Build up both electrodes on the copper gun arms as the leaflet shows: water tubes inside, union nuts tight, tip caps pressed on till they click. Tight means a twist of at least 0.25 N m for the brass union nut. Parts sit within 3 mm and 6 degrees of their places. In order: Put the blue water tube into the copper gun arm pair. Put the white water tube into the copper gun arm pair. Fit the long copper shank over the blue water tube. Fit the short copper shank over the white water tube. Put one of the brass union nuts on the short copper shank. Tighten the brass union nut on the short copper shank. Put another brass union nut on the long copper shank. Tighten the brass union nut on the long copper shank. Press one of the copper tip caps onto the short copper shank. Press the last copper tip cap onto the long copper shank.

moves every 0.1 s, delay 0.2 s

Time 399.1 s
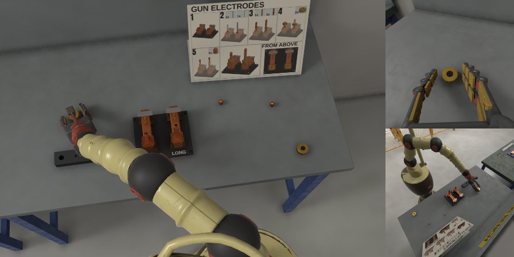C568 R395851406460565564585500553062e483733314

hold
hold
hold
R502487499
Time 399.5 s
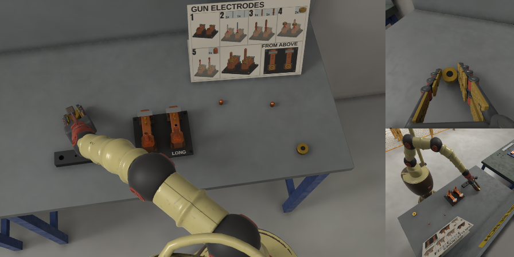C568 R395851406460565565585500553039e483733314

R506475498
R518463493501501501500
R533461486
R542461482500502500500
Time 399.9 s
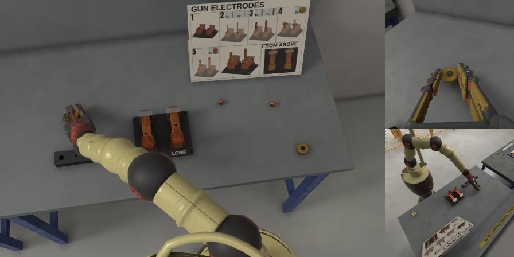C568 R395848406460565564585500553039e484730313

R546464481
R547469481499502499500
R547471481500502499500
R548472480500502499500
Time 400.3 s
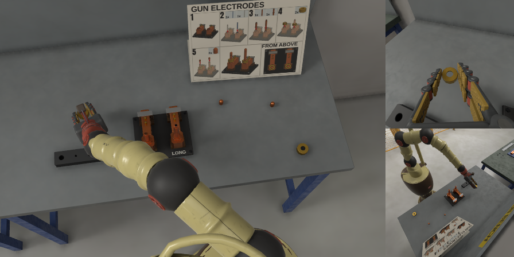C568 R411831399460564565586500552039e498715305

R549473479500502500500
R550474479500503500500
R550476479
R551478480500502499500
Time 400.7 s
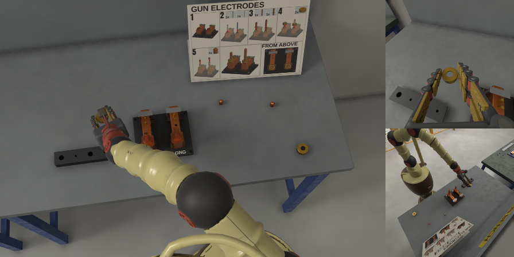C568 R430820391462564566587500550039e514704294

R551480479499502499500
R552484478
R549490479500502500500
R536503486500502500500
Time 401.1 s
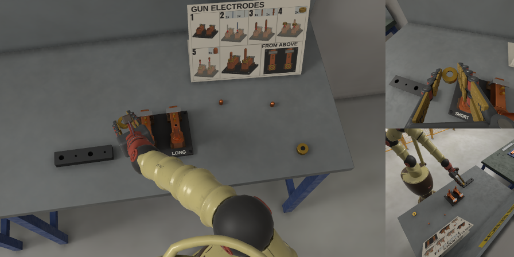C568 R448812383463564567588500548039e531697281

R519514493
R506514499
hold
hold
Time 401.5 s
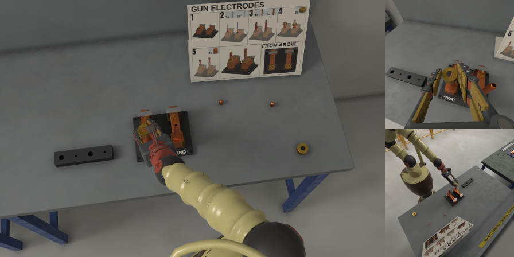C568 R465811376464564568589501546039e541698271

R503496498
hold
hold
R501503500
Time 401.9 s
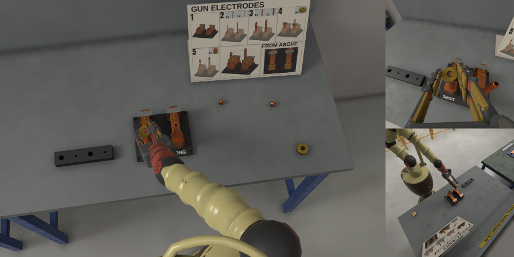C568 R465814376465565568589500546039e541699271

R501508500
R502511499501500500500
R502509499
R502505499
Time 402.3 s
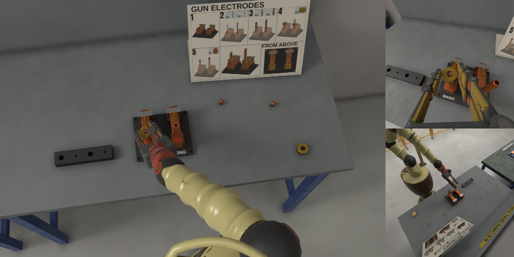C568 R465816376465565568589500546039e540700272

hold
hold
hold
R501499499
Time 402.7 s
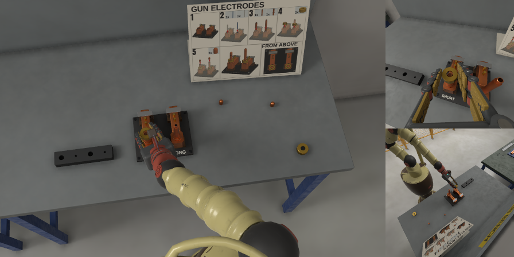C568 R466819376465564568589500546039e540703272

R501500499
R502502499
R502503499
R502502499
R501501499
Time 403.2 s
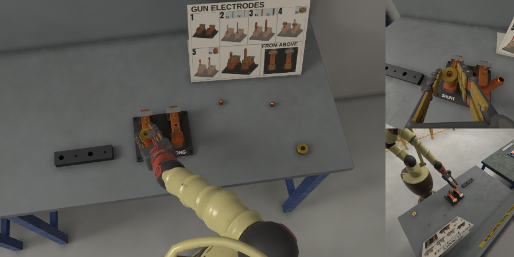C568 R466820376465564568589500546039e540704272

R501501499
R501502500
R501503500
R502504499
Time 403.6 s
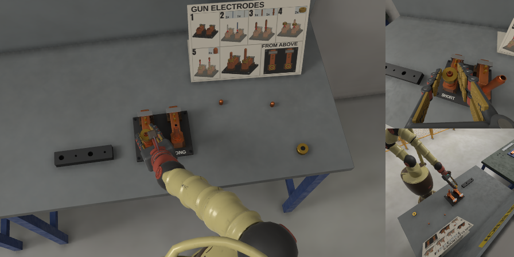C568 R466821376465564568589500546039e540705272

R502504499
R502504499
R501503500
R501504500
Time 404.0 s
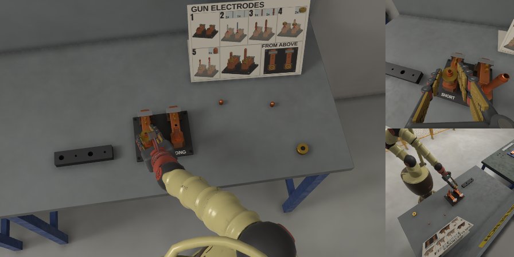C568 R466824376465565568589500546039e540707272

R502504499
R502504499500500500500
R502504499
R501505499
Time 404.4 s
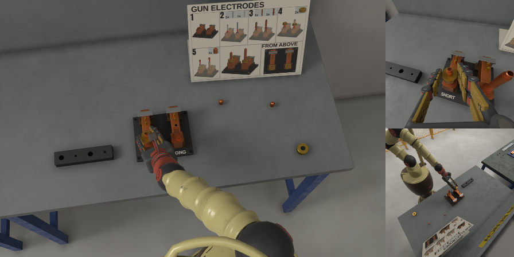C568 R466826376465564568589500546039e539709273

R501504500
R502503500
R502503499
R501501499
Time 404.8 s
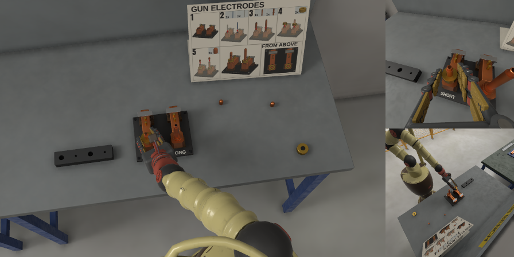C568 R465828376465565568589500546039e539711273

R502498499
hold
hold
hold
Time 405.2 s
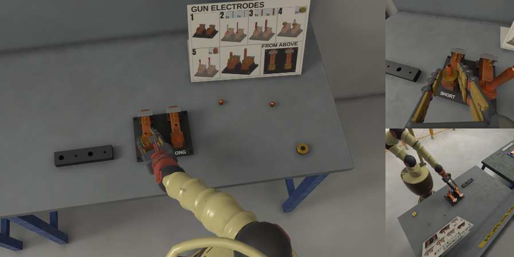C568 R466829376465564568589500546039e539711273

hold
hold
R502498499500500500531
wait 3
R501498500
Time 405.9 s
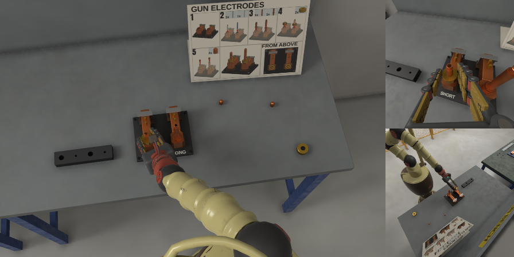C568 R466829376465564568589500546039e539711273

hold
hold
hold
R502498499499501500500
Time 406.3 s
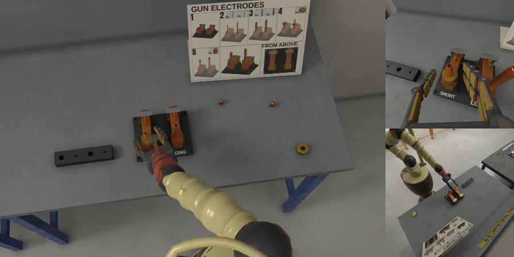C568 R466829376465565568589500546070e539711273

R501498500496503499500
R500499501493504497500
R500500502491506496500
R500501502490507495500
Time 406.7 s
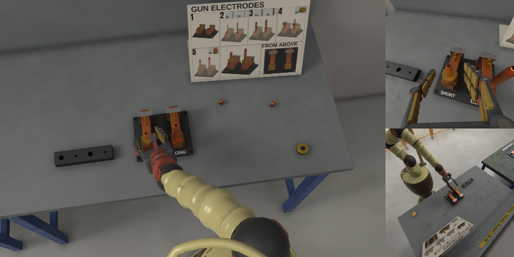C568 R466829376468567567590500543070e537709275

R500500501489507495500
R501500501489507496500
R501499501489507497500
R502499501489507497500
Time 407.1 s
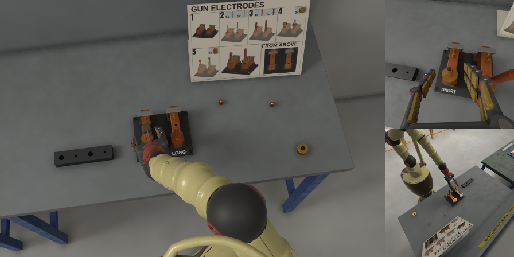C568 R465830377479578558594500535070e525695287

R501499501488508496500e479486525
R501501501488508496500
R501500500487508497500
R502502500486508498500
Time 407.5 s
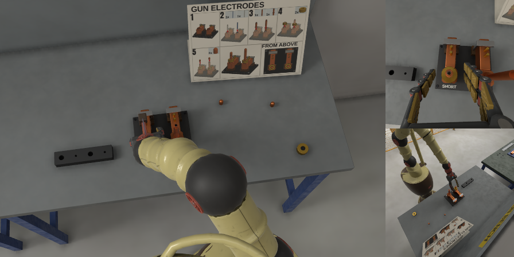C568 R465830378488587547597499525070e516686298

R501500501485507498500
R501500500483506498500
R501499500482503498500
R501500500481501498500
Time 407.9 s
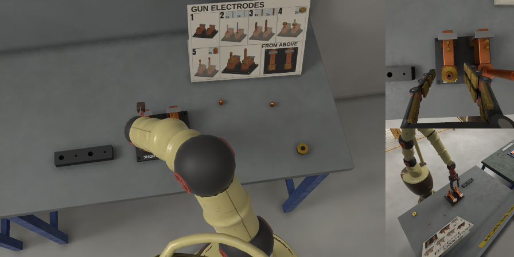C568 R465831378497596529599499514070e511684306

R501499500484500499500
R501499500487500499500
R502498499492500499500
hold
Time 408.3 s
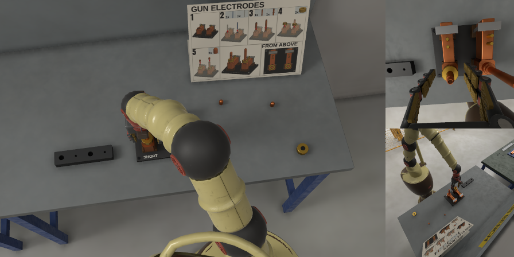C568 R464831378500600505599500512070e509687314

hold
hold
hold
hold
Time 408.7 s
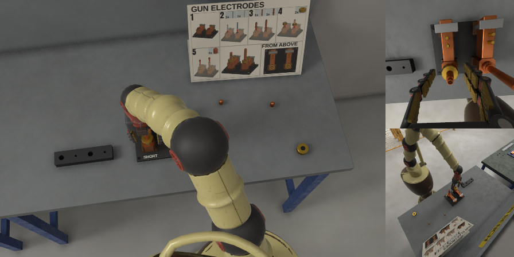C568 R465831378501600500599499512070e508689316

R501499500
R501499500
hold
hold
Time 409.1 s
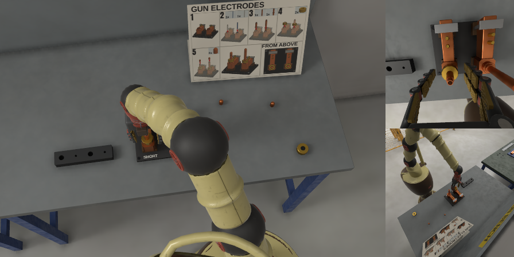C568 R465831378501600500599499512070e508689317

R502498499500500501460
R503498498500500501460
R503499499500500500460
R502499499500504500500
R501498499500523500463
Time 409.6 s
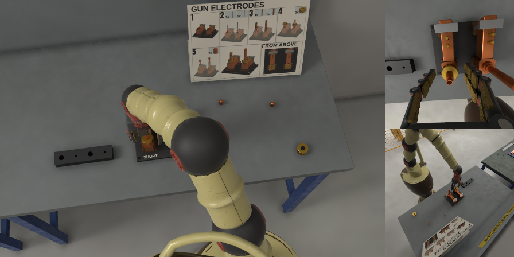C568 R465831378500600500599500512068e509689316

R501498499500543500500
R501498500500554500500
R502499500500556500500
R503499499500557500500
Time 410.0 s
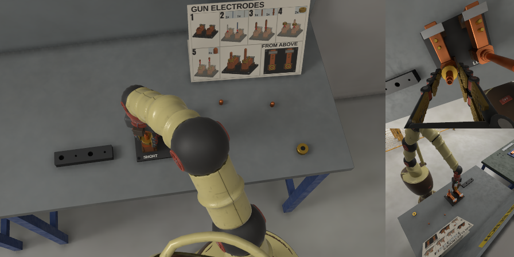C568 R465831378500600500596500471039e509689316

R503499499500557500500
R503499499500557500500
R503499499500557500500
R503499499500557500500
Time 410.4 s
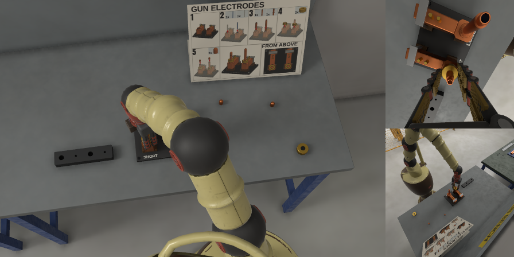C568 R464831378500600500544500410038e509689316

R503499498500556500500
R503499498500556500500
R503499498500557499500
R503499498500557499500
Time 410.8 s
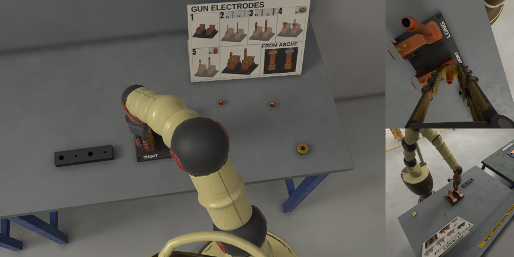C568 R465831378500600500465500406038e509689316

R503499498500556500500
R502499498500556500500
R502499498500557500500
R502499498499557500500
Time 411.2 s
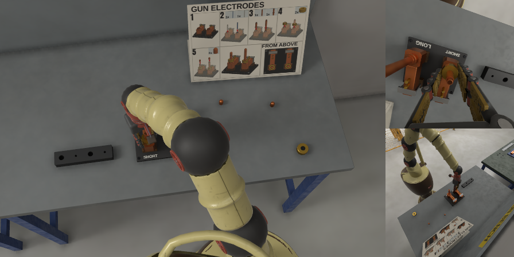C568 R465831378500600501408500462038e509689316

R502499498499557500500
R502499498500556500500
R501499498500553500500
R501499498500534500500
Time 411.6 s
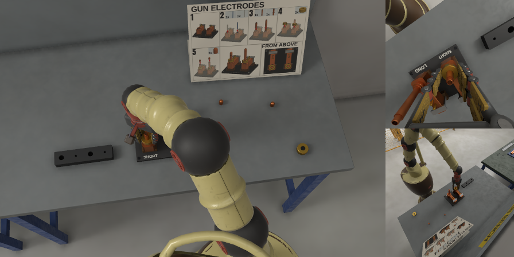C568 R465831378500600500409500542038e509689316

R501499498500513500500
hold
hold
R501498499500500500500
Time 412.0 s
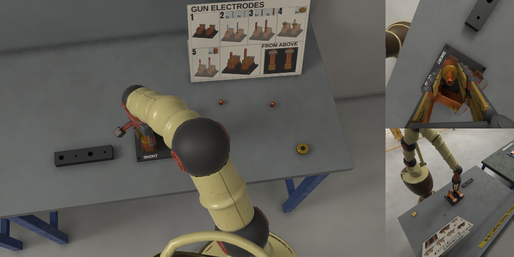C568 R465831378500600500433500574038e509689316

hold
hold
hold
R501498499500499500512
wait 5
R502499500500499500500
